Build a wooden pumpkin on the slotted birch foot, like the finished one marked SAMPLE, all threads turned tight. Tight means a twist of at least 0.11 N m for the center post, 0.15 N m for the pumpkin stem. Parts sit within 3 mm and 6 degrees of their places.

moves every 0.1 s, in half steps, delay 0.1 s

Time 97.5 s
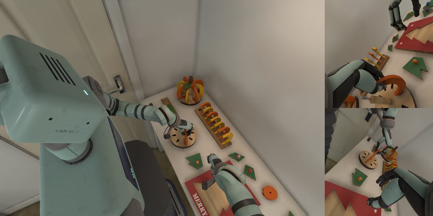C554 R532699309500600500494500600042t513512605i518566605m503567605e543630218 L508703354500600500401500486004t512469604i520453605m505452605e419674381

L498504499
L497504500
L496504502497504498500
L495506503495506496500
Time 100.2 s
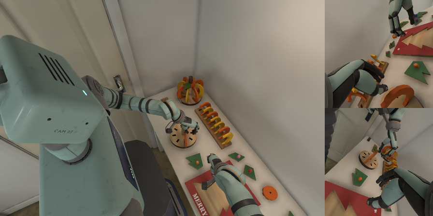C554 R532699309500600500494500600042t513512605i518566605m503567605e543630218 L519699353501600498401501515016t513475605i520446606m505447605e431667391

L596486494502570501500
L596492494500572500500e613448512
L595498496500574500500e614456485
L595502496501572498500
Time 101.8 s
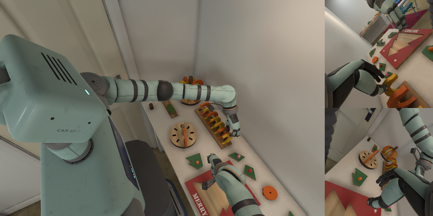C554 R532699308500600500494500600042t513512605i518566605m503567605e543630217 L562703351500600500460500592016t513475605i520446606m505447605e484645375

L496518499t500494500i500506500m500505500
hold
Lt500494500i500507500m500505500
Lt500494500i500507500m500505500
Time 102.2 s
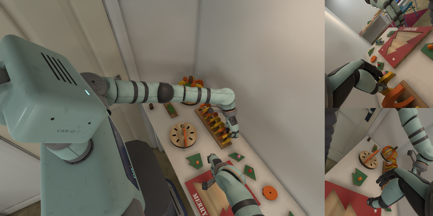C554 R532699308500600500494500600042t513512605i518566605m503567605e543630217 L562706351500600500460500592007t513471605i520451606m505451605e484645373

Lt500497499i499503499m500501499
Lt501492497i499504498m500502498
L497498500t501487495i498506496m500504497
Lt502485494m500505498
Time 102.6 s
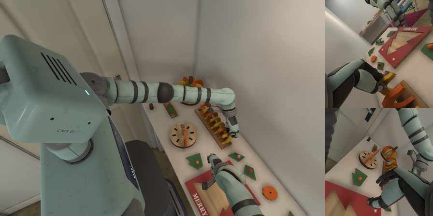C554 R532699308500600500494500600042t513512605i518566605m503567605e543630217 L562706351500600500460500592005t513470605i520454607m505452605e484645373

L497488500
L497466500t502487495i498506497
L485458496500494500500
L463470489499482502500
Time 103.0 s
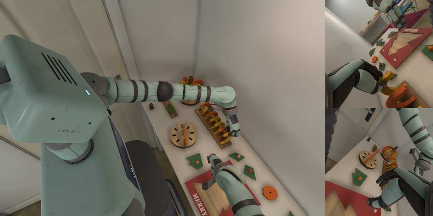C554 R532699308500600500494500600042t513512605i518566605m503567605e543630217 L561701351500600500458500591004t513469604i520452606m505452605e482646377

L437486483498464503500
L413496478496446505500
L403498485496438505500
L409496505496436502500
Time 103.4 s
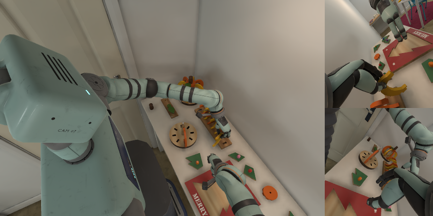C554 R532699309500600500494500600042t513512605i518566605m503567605e543630217 L544700347498600499428499569004t513469604i520452606m505452605e462654392

L423496531497434500500e403528533
L435496553499430502500e408528520
L447494568499426502500e417524509
L454494575502424501500
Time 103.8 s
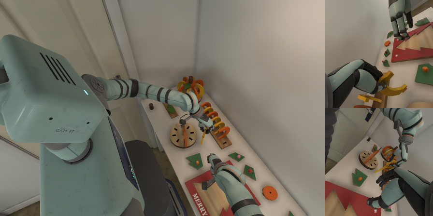C554 R532699309500600500494500600042t513512605i518566605m503567605e543630218 L529699358499600496402500522004t513469604i520452606m505452605e440660397

L454496578504424501500
L451496576504424501500
L443496567503424502500
L429496551503428502500t501489496
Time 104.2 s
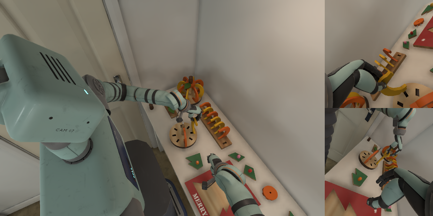C554 R532699309500600500494500600042t513512605i518566605m503567605e543630218 L518698374500600498406499465004t513469604i520452606m505452605e427665394

L418498530503434502500
L409502505503440502500
L419508490503450502500
L446514488502468501500
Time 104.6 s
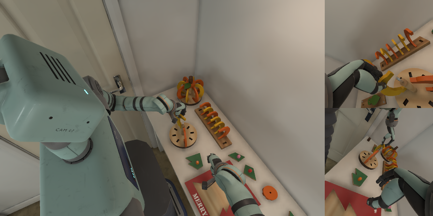C554 R532699309500600500494500600042t513512605i518566605m503567605e543630218 L499699377501600499432500427004t513469604i520452606m505452605e413673381

L471514492500484503500
L490508497
L498502499
hold
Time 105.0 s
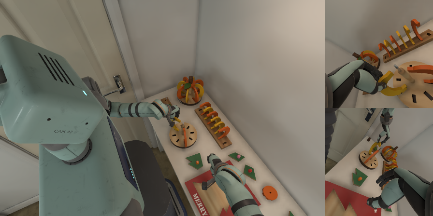C554 R532699309500600500494500600042t513512605i518566605m503567605e543630218 L496701377500600499437499422004t513469604i520452606m505452605e411674378

hold
hold
hold
L497496498
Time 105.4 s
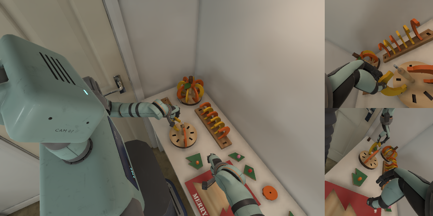C554 R532699309500600500494500600042t513512605i518566605m503567605e543630218 L496701376499600499437499422004t513469604i520452606m505452605e411674378

hold
hold
L497498500
L496500502503500500500
L496502505504500501500
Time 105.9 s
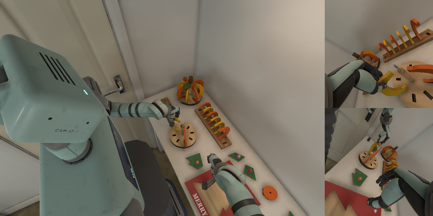C554 R532699309500600500494500600042t513512605i518566605m503567605e543630218 L495701377499600500437500422004t513469604i520452606m505452605e410674378

L495502506506500502500
L495502506
hold
hold
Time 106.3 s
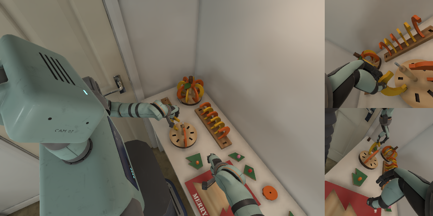C554 R532699309500600500494500600042t513512605i518566605m503567605e543630218 L495702378498600503437501422004t513469604i520452606m505452605e410674378

L498500499
hold
L498500499
L498502499
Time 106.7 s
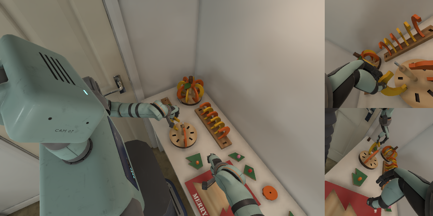C554 R532699309500600500494500600042t513512605i518566605m503567605e543630218 L495703378498600503437501422004t513469604i520452606m505452605e410674379

L498504499
L500504497502500501500i499507498m499506497
L499504494504502501500
L501506493507504501500
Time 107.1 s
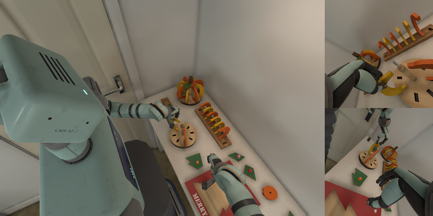C554 R532699309500600500494500600042t513512605i518566605m503567605e543630218 L495704377498600504436502423004t513469604i520452606m505452605e410674378

L501506493506506502500
L501504493506504502500
L499502494504502501500
hold
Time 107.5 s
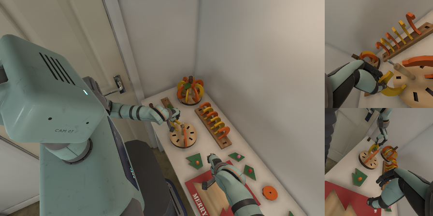C554 R532699309500600500494500600042t513512605i518566605m503567605e543630218 L495706376497600509434504425004t513469604i520452606m504452605e411674378

hold
Lt500489497m500505498
Lt500495499i500503499m500502499
Lt501500500i500499500m500499500
Lt500501500
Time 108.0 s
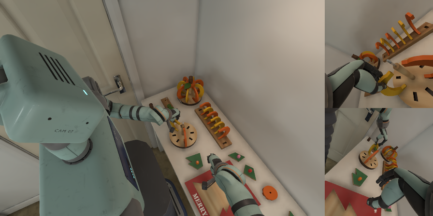C554 R532699309500600500494500600042t513512605i518566605m503567605e543630218 L495706376497600509434504425005t512470605i520452606m504452605e411674378

Lt500501500i500498500m500498500
Lt500502500i500498500m500498500
Lt500503500i500496500m500497500
hold
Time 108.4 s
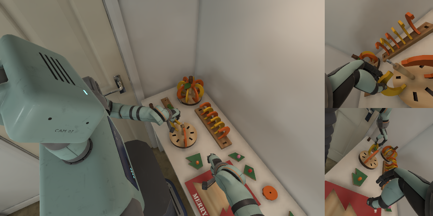C554 R532699309500600500494500600042t513512605i518566605m503567605e543630218 L495706376497600509434504425010t512472605i520450606m504449605e411674378

Li500497499m500498500
hold
Lt500501500
L498488499m501499500e503498505
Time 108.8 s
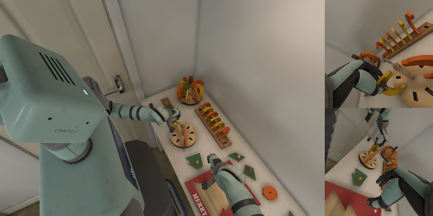C554 R532699309500600500494500600042t513512605i518566605m503567605e543630218 L495706376497600509434504425014t512474605i520446605m504447605e411674378

L498472499
L511466509500492500500
L532470520498478499500
L561474535497458498500
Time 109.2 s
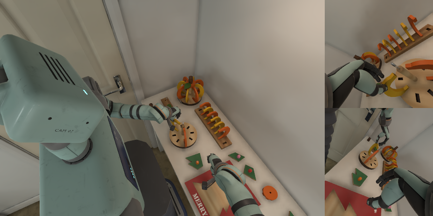C554 R532699309500600499494501600042t513512605i518566605m503567605e543630218 L497701378496600508438504422016t512475605i520446605m505446605e416676375

L586476549497436498500e629522433
L598484554497424495500e650504435
L599496552497420495500e651482443
L597504551499420494500e650458460
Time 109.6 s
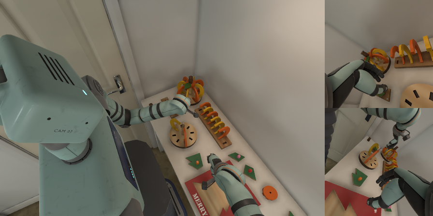C554 R532699309500600499494501600042t513512605i518566605m503567605e543630218 L517698389496600502483501401016t512475605i520446605m505446605e447677361

L599506549501422493500e646432482
L585506544501438493500e623422502
L564502532502460494500e589430514
L535500520502478497500
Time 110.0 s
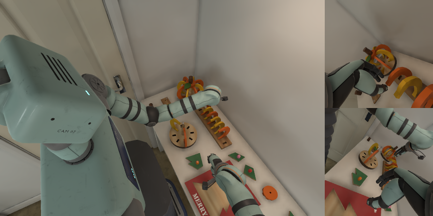C554 R533699309500600500494500600042t513512605i518566605m503567605e543630218 L537700399498600499534500406016t512475605i520446605m505446605e474662361

L511498509502490497500
hold
hold
hold
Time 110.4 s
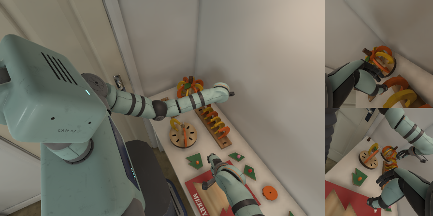C554 R532699308500600500494500600042t513512605i518566605m503567605e543630217 L540700401500600500541500409016t512475605i520446605m505446605e476660361

hold
hold
L498496503
hold
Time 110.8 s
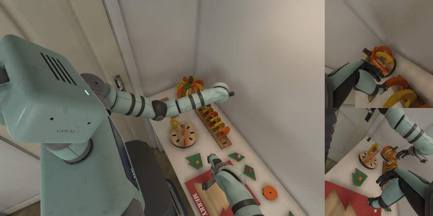C554 R532699308500600500494500600042t513512605i518566605m503567605e543630218 L540700401500600500540500409016t512475605i520446605m505446605e476660361

hold
L497500500
L497508500
L497518500500502500500
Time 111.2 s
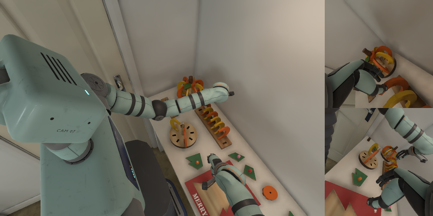C554 R532699308500600500494500600042t513512605i518566605m503567605e543630218 L540701401500600500540500409016t512475605i520446605m505446605e476660362

L496522499
L496520499t500496499i500502500m500502500
L497512500t500494500i500504501m500504501
Li500504500m500504500
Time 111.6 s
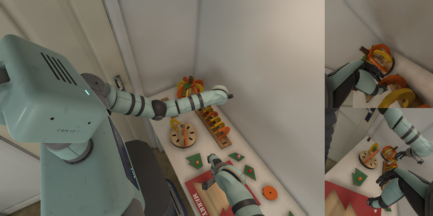C554 R532699309500600500494500600042t513512605i518566605m503567605e543630218 L540706401500600500540500408013t512473604i520447605m505447605e476660362

Lt500496500i500505500m500505500
Lt500495500i500506500m500506500
Lt500499500i500503500m500501500
Lt501494498i499502499m500501499
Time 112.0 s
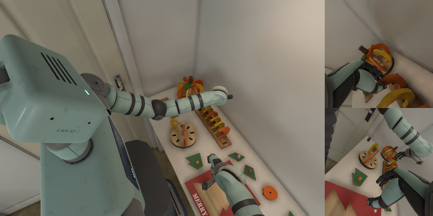C554 R532699308500600500494500600042t513512605i518566605m503567605e543630218 L540706401500600500540500408006t512470605i521452606m506452606e476660362

Lt501488495i498503498m499503497
L497494500t502486495i498504498m499505497
L497476500i499505498m499506497
L498454499501504498500i499507497
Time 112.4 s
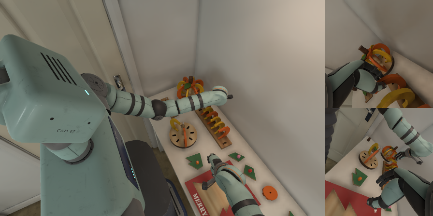C554 R532699309500600500494500600042t513512605i518566605m503567605e543630218 L540705401500600500540500408005t512468604i520451606m505451605e476660362

L496436499502520491500
L491422498504540485500t501488496e456532517
L484412495502558484500e440536534
L476408491501570483500e434530545
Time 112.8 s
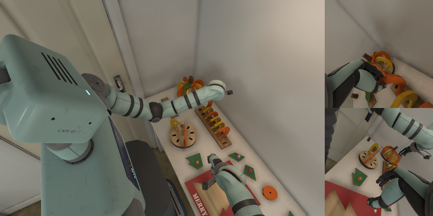C554 R532699308500600500494500600042t513512605i518566605m503567605e543630217 L539690401508600501519500402004t512468604i520451605m505451605e467667365

L467422487500570487500e434522552
L459440481499566492500e436514552
L452464477498564496500e431514545
L445482472498564499500e425512543
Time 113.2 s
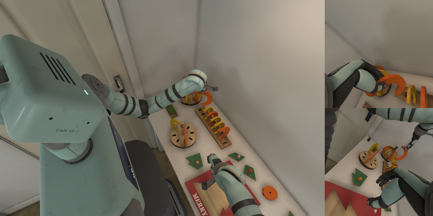C554 R532699309500600500494500600042t513512605i518566605m503567605e543630218 L532675397516599495468501405004t512468604i520451605m505451605e451671375

L440492466499570502500e416506546
L436494462500576503500e412494553
L438490459500578503500e416482559
L441488456502578504500
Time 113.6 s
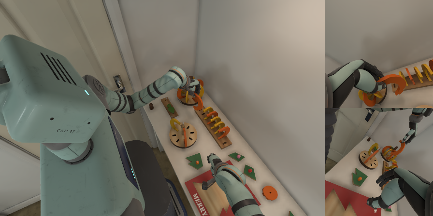C554 R532699309500600500494500600042t513512605i518566605m503567605e543630218 L519673389511599489423501436004t512468604i520451605m505451605e432670386

L446482452502578504500
L450478451505578504500
L450476451506578502500e470474532
L449474452506578502500e478476528
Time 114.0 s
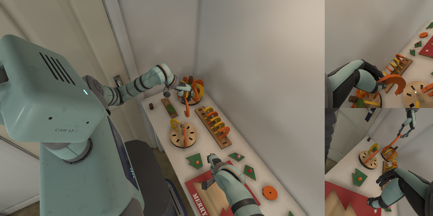C554 R532699309500600499494500600042t513512605i518566605m503567605e543630218 L507670379501599490400500490004t512468604i520451605m505451605e422665394

L452474457504572501500e485476526
L457480464503562500500e488478521
L465494473502548501500e488490509
L472512481502542501500e490502497
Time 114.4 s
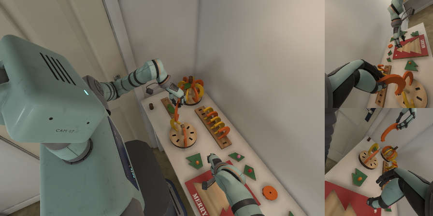C554 R532699309500600500494500600042t513512605i518566605m503567605e543630218 L498665370497600495408500540004t512468604i520451605m505451605e419661397

L478536486503550500500e490516484
L484558488502562497500e494524475
L489574489502572497500e502524471
L491584493504576495500e511522473
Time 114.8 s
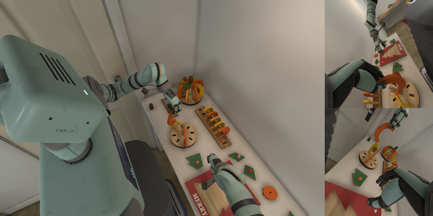C554 R532699309500600499494500600042t513512605i518566605m503567605e543630218 L493676368497600498433500574004t512468604i520451605m505451605e418666392

L494590495504574495500e517520475
L495590496502568497500e523518477
L497572498501550498500e520514480
L497548498501530498500e514512485
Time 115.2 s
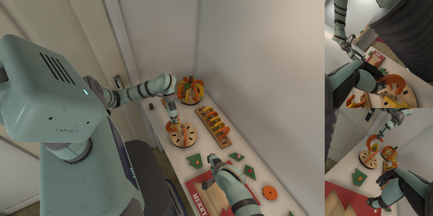C554 R532699309500600499494501600042t513512605i518566605m503567605e543630218 L493696367500600500480500598004t512468604i520451605m505451605e422670387

L497522498
L498504499
L498498499502500501500
hold
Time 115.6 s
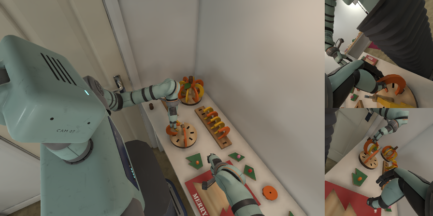C554 R532699309500600500494500600042t513512605i518566605m503567605e543630218 L492701367500600501489499599004t512468604i520451605m505451605e423671386

hold
hold
hold
L498496499
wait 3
L498500496t500488495i499506498m500506497
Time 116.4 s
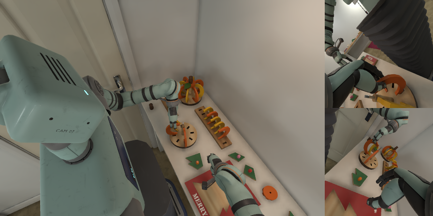C554 R532699309500600500494500600042t513512605i518566605m503567605e543630218 L492701367499600501489499599004t512468604i520451605m505451605e423671386

L498504496
L497504498
L497502498
L498500499
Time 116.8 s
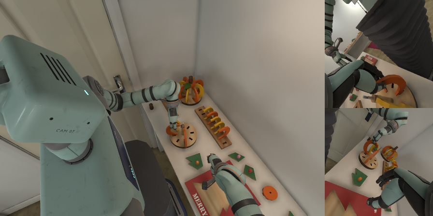C554 R532699309500600500494500600042t513512605i518566605m503567605e543630218 L492702366499600501489499599004t511468604i520451605m505451605e422671385

L498500499
L498502499
L498504499
L497504500498504499500
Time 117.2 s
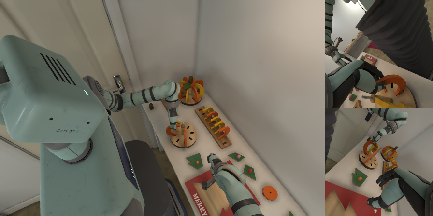C554 R532699309500600500494500600042t513512605i518566605m503567605e543630218 L492703366499600501489499599004t511468604i520451605m505451605e422672385

L498496499500500500500
hold
hold
hold
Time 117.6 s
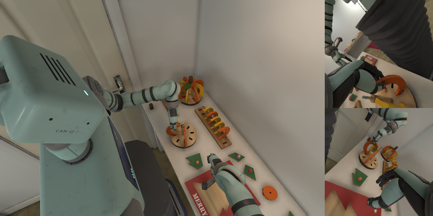C554 R532699309500600499494501600042t513512605i518566605m503567605e543630218 L492703366499600501489499599004t511468604i520451605m505451605e423672385

Lt502489496
hold
hold
L498494499
L497490498
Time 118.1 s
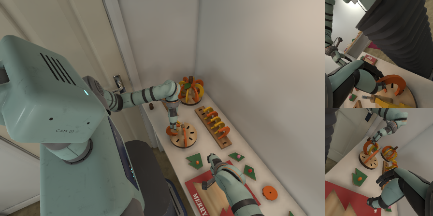C554 R532699309500600500494500600042t513512605i518566605m503567605e543630218 L492703366499600501489499599004t512468604i520451605m505451605e423671385

L497492498500496500500
L496496499
L497498498500498500500
L497500498
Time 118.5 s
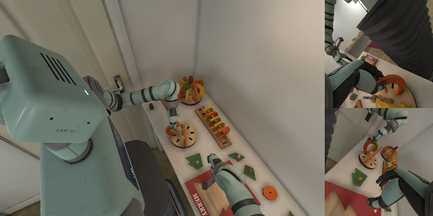C554 R532699309500600500494500600042t513512605i518566605m503567605e543630218 L492702366499600501488499599004t512468604i520451605m505451605e422671385

L498502499
L498502499
L498502499
L500504500498500499500
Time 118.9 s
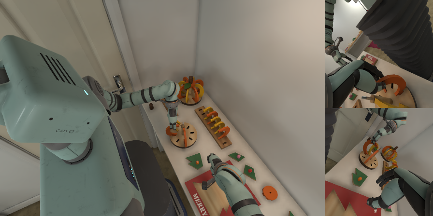C554 R532699309500600500494500600042t513512605i518566605m503567605e543630218 L492703366499600501487499599004t512468604i520451605m505451605e421672385

L500506503497502500500
L499506504496504502500
L499506504494506501500
L499504502
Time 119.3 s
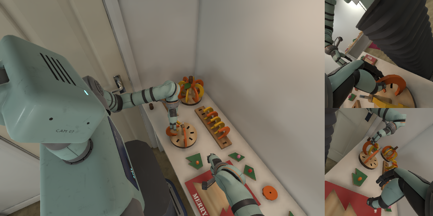C554 R532699309500600500494500600042t513512605i518566605m503567605e543630218 L492705367499600498489502599004t512468604i520451605m505451605e422672385

L499502502
hold
hold
L498498499500502500500t501491497i499505498m500505498
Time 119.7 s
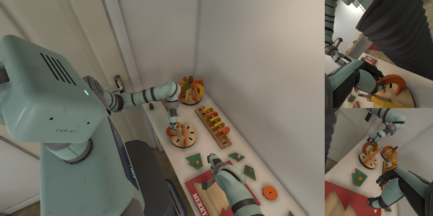C554 R532699309500600500494500600042t513512605i518566605m503567605e543630218 L492706367499600497491503600004t512468604i520451605m505451605e423672385

Lt500497499i500502499m500502499
Lt500501500i500499500m500499500
Lt500501500
Lt500501500i500498500m500498500
Lt500502500i500497500m500497500
Lt500503500i500497500m500497500
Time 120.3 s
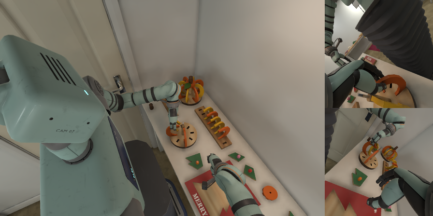C554 R532699309500600500494500600042t513512605i518566605m503567605e543630218 L492706367499600497491503600009t512470604i520449605m505449605e423672385

Lt500503500
L498494499t501503500
L498482499
L500468497
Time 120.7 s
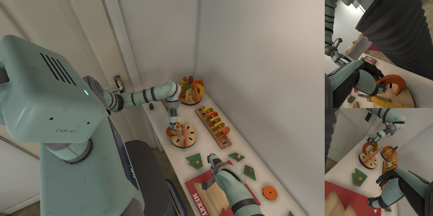C554 R532699309500600500494500600042t513512605i518566605m503567605e543630218 L492705367499600497491503600014t512474604i520447605m505447605e423671386

L518458494500496500500e522490514
L543454491500492500500e545490510
L577456486500488500500e573488504
L604462480501484498500e596488494
